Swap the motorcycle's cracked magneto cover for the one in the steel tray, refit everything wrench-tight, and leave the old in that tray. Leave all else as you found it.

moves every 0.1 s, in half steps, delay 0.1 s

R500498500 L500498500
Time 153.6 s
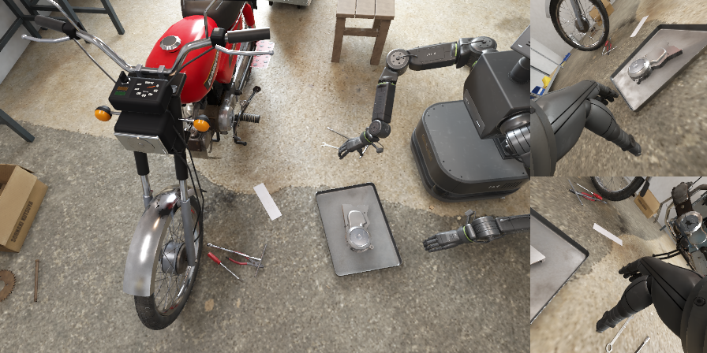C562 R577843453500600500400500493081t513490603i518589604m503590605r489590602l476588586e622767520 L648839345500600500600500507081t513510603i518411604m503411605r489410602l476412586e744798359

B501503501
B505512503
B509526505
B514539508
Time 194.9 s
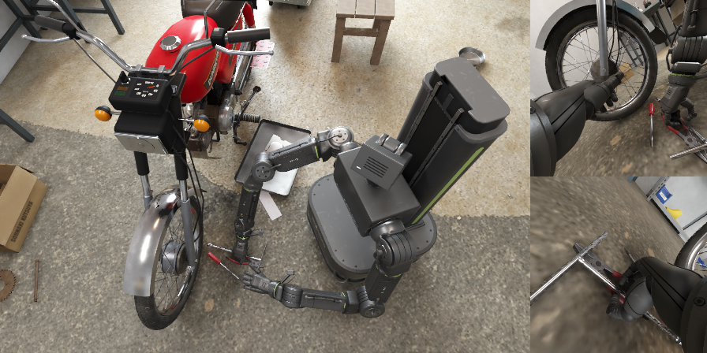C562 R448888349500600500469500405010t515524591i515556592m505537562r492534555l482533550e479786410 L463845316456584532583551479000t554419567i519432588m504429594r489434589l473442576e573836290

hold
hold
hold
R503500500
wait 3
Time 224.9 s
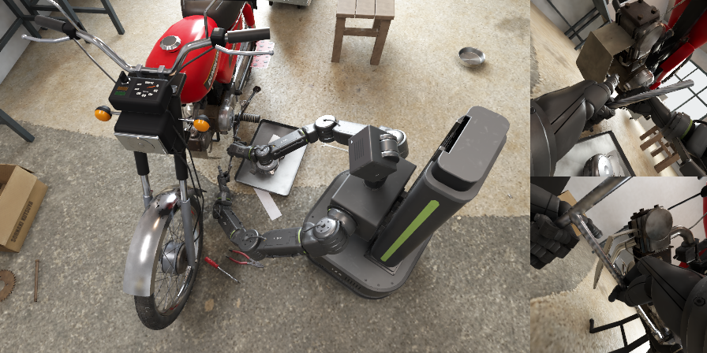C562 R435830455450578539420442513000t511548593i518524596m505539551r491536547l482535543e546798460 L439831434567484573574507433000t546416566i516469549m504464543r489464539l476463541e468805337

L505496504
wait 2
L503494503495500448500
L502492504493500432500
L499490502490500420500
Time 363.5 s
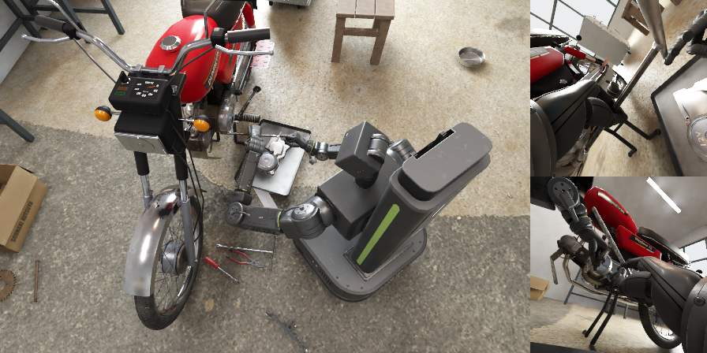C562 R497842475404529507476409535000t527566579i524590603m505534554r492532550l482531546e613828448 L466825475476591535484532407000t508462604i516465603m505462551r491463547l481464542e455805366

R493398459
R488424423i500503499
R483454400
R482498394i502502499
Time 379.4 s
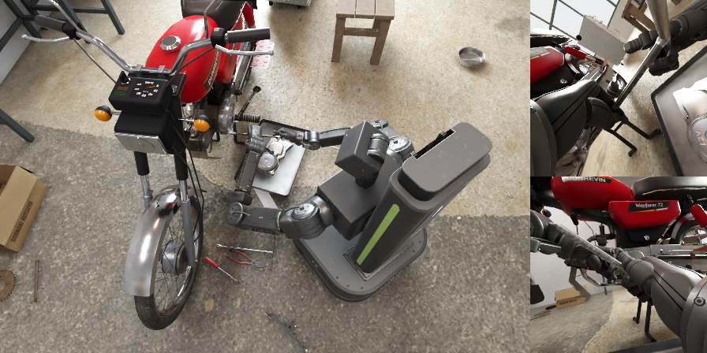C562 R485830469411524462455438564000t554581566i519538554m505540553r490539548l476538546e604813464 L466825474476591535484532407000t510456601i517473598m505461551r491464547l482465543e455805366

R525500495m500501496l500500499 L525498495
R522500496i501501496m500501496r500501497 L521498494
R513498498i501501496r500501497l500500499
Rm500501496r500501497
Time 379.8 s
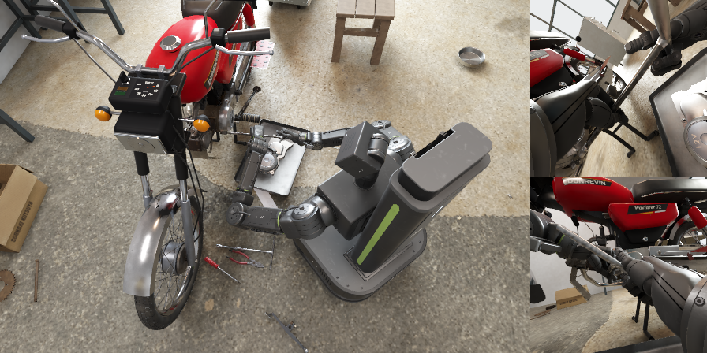C562 R488830468411524462455438564000t554581566i519538550m505540552r489538547l476538545e607814464 L469825474476591535484532406000t510456600i517472599m505461551r491464547l482465543e455806366

Ri500502498r500501497l500500499
Rm500502496r500501497
Ri500502499m500502496
Ri500502499m500502496r500502497l500500499
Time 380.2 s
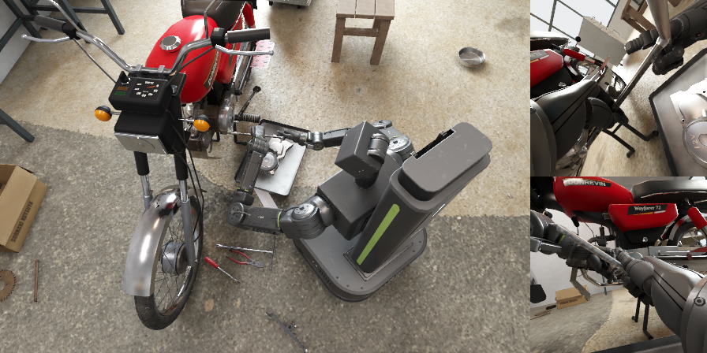C562 R489830468411524462455438564000t554581566i519538547m504538550r490537544l476538544e608814464 L469825474476591535484531406000t509456601i517472598m505461551r491464547l482465543e455806366

Rm500502496
R497498500i500503499m500502496r500502497 L500496500
R494500500l500501499 L496496502
R492498501500500500500r499502497 L493496502i506525475
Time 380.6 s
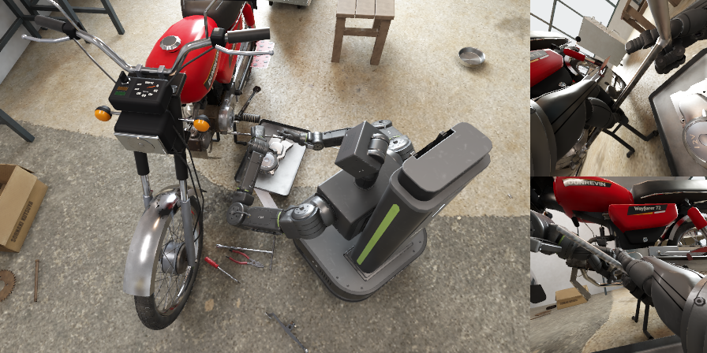C562 R489830468411524462455438564000t554581566i519539547m505538546r490536542l476538544e608814464 L469825474476591535484531406000t509456600i517473598m505461551r491464547l482465543e455806366

R492498501 L493496499
R492496501r500502497 L493496499
R492496501r500502498 L494496498i507526473
R493496499l499500499 L494496498
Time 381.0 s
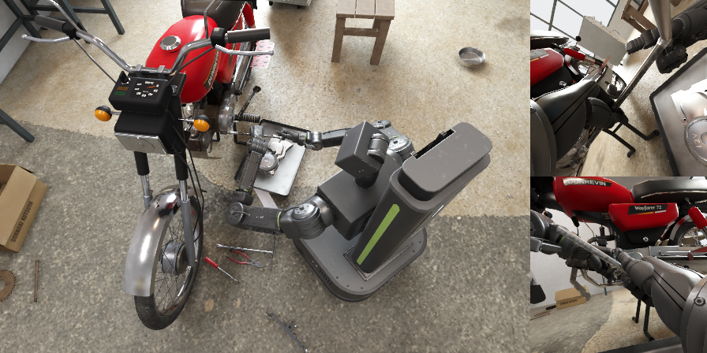C562 R488830468411524462456438564000t554581566i519539546m505537545r489536540l476538544e606814464 L468825474476591535484532406000t510456600i517472598m505461551r491464547l482465543e455805366

R493496499 L496494499
L497494497500502500500
Rl500501499 L498496499
Lt515463467i507525474
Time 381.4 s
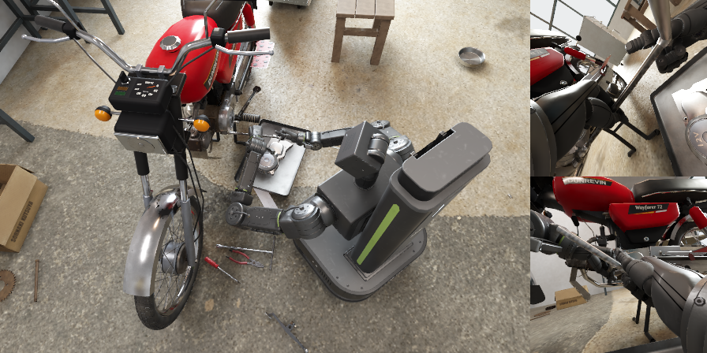C562 R487830468411524462456438564000t554581566i519539546m505537545r489536539l475537543e606814464 L467825474476591535484532406000t509456600i517472598m505461551r491464547l482465543e455805366

hold
hold
R517498496l500501499 L520496496
R537496495 L539494495
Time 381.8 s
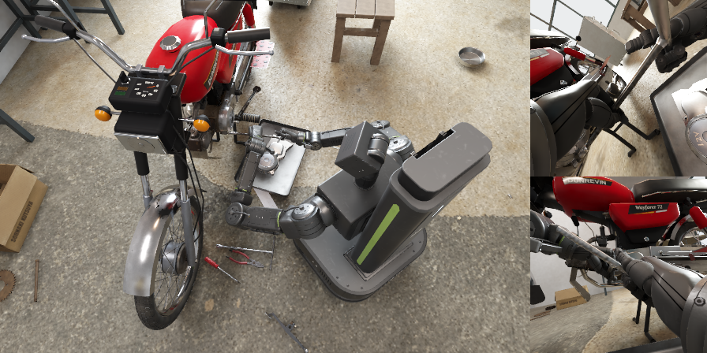C562 R486830468411524462456438564000t554581566i519539546m505537545r489536539l475537543e605814464 L467825474476591535483531407000t510456600i517473598m505461551r491464547l482465543e455805366

R552486508503500500500e549482511 L554484505i506525475
R554472526506500500500e551466521 L555470522
R543456548510502498500e539452529 L544454544
R530444563511502496500e525446532 L530444560
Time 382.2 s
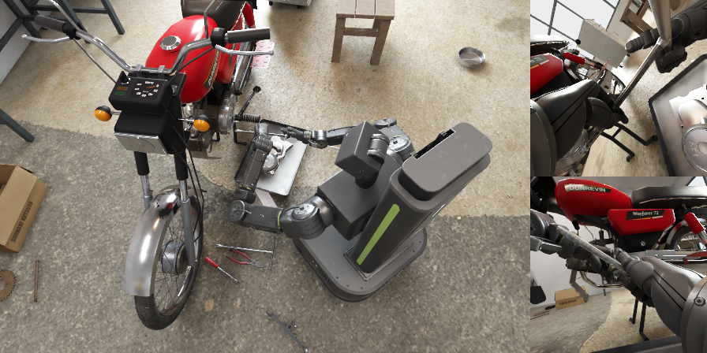C562 R494827470411525463456436563000t554581566i519539546m505537545r489536539l475537543e612812465 L475822476476591535483531407000t510456600i517472598m505461551r491464547l482465543e456806369

R519438572511502496500 L520438568
R515436577513500498500 L516436570
R514436578514500496500 L515436571
R512438577514502496500 L512436571
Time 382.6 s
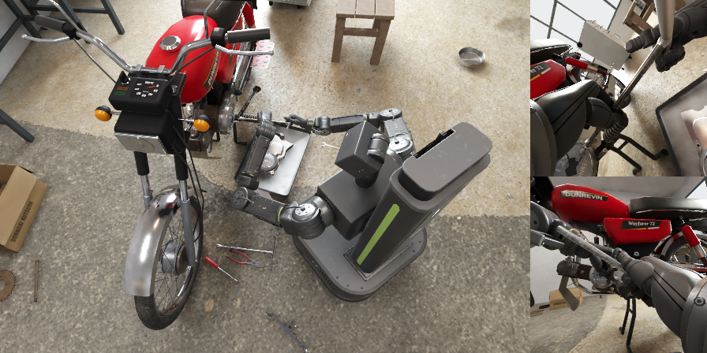C562 R498818482411529465455433559000t554581566i519539546m505537545r489536539l475537543e616803470 L478813487476591534484531406000t510455600i517472598m505461551r491464547l482465543e460802381

R499442571511502496500 L502440568
R483450565510502498500 L485448559
R468466546 L470464543
R461482527 L462480525
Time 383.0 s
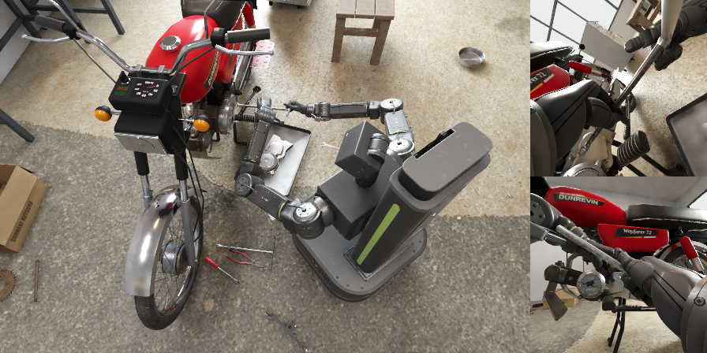C562 R497809494411532468455429555000t554581566i519539546m505537545r489536539l475537543e615793475 L477804498476591534483531406000t510455600i517473598m505462550r491464547l482465543e464794392

R470494511m500503499 L470490511
R482498503
hold
hold
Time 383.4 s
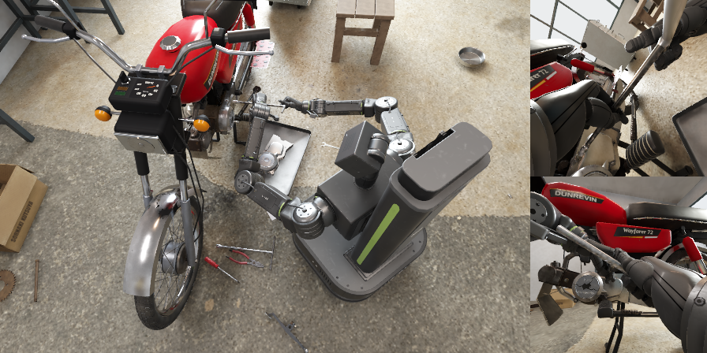C562 R493807497411533468455429554000t554581566i519539546m505537545r489536539l475537543e609791476 L473802501476591535483531407000t510455600i517473598m505462550r491464547l482465543e465791394

hold
hold
Li506524476
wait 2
R493502499 L494500498t514465470i506525475
R489506498501500498500 L490504496
R486506498 L487504497
R487502499 L489500498
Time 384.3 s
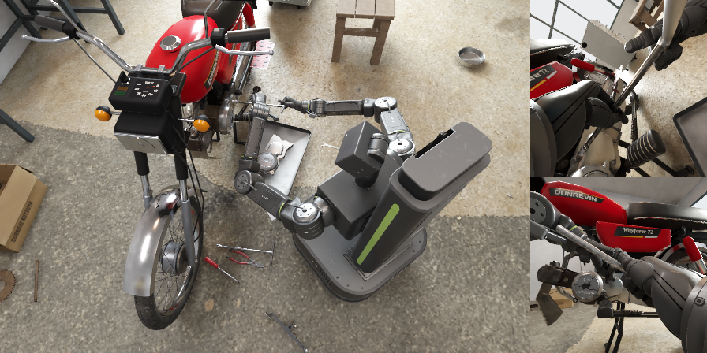C562 R492807497411533469455429554000t554581566i519539546m505537545r489536539l475537543e608792476 L472802501476591535483532407000t510454599i517472598m505462550r491464547l482465543e464791394

R492500501 L493498499
Lt514465469
hold
hold
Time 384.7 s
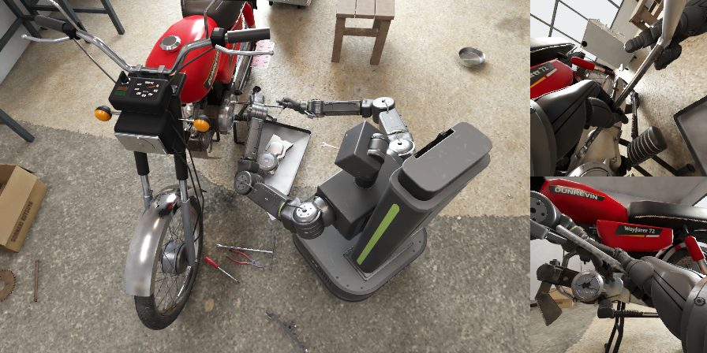C562 R490808497411533469455429553000t554581566i519539546m505537545r489536539l475537543e607792476 L470803501476591535484531407000t510455600i517472598m505462551r491464547l482465543e464791394

hold
R497498497 L498496499
R496498499
R493498499 L496494499
L496496499t515463467
R493500499 L494496500
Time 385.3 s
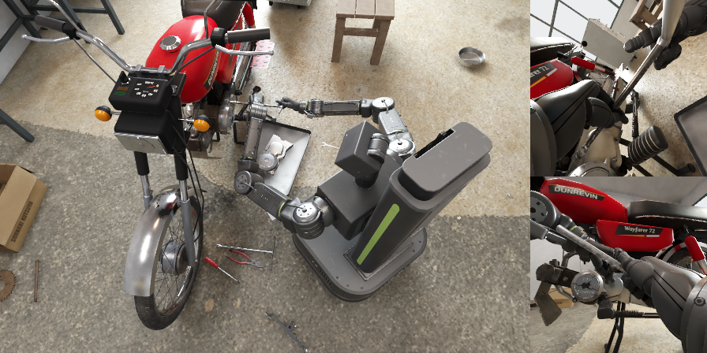C562 R490808497411533469455429554000t554581566i519539546m505537545r489536539l475537543e606792476 L470803501476591535484531407000t510455600i517473598m505462551r491464547l482465543e464791394

R493500499 L496498499
L496498499
hold
hold
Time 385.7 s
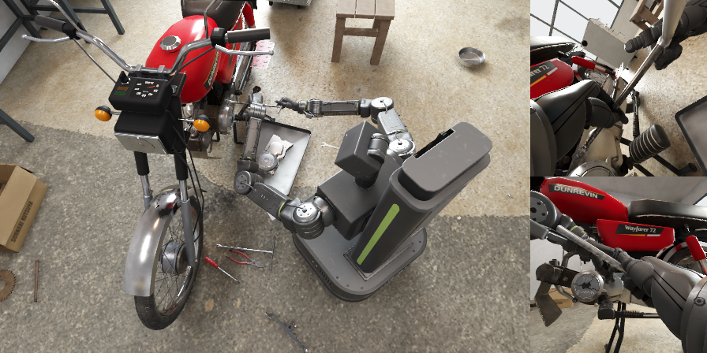C562 R489808497411533469455429554000t554581566i519539546m505537545r489536539l475537543e605792476 L469803501476591535483532407000t510456600i517473598m505462551r491464547l482465543e464791394

Lt515463466i506524476
hold
hold
R497500500 L498496499
R494498500 L496496499
R494498500
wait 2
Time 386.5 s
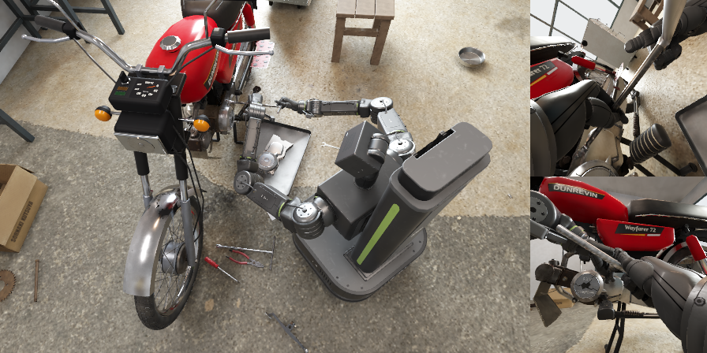C562 R488808497411533469455429554000t554581566i519539546m505537545r489536539l475537543e605792476 L468803501476591535483531407000t510455600i517473598m505462550r491464547l482465543e464791394

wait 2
R497498503514500496500 L498498499
R498498506529500494500
R498498509542500492500 L497496500
R498498509546500490500l500501499
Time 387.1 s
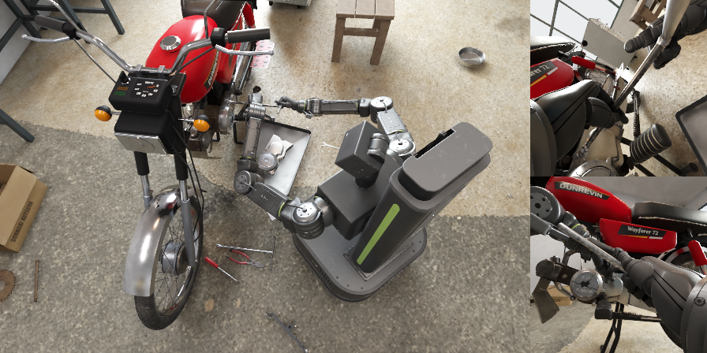C562 R488808498411537472454425547000t554582565i519539546m505537545r489536539l476537543e604791477 L468803501476590535483532407000t510455600i517473598m505462550r491464547l482465543e464791394

R496498510547500488500
R495498509549498490500l499502498
R495496509552498489500
R495496509555496489500l499503498 L498496496
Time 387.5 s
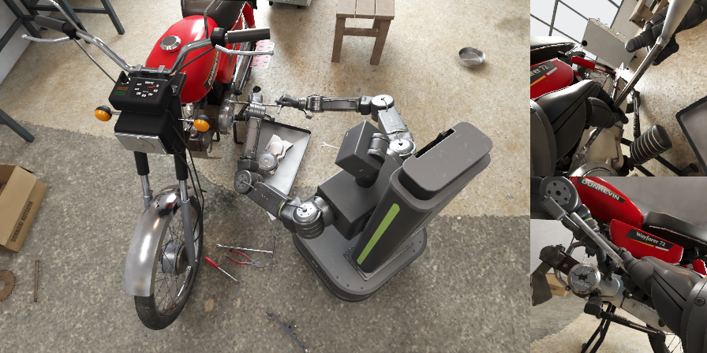C562 R489808501413545482451419533000t549585563i519539547m505538545r489536539l476534541e605789477 L468803502476591535483531407000t510455600i517473598m505462550r491464547l482465543e464791394

R495496509559498488500 Lt513464468i507527472
R495496512563498486500l499504497
R494494513566500486500 L497498495t514464467
R494492516570500484500l498506496 Li508528470
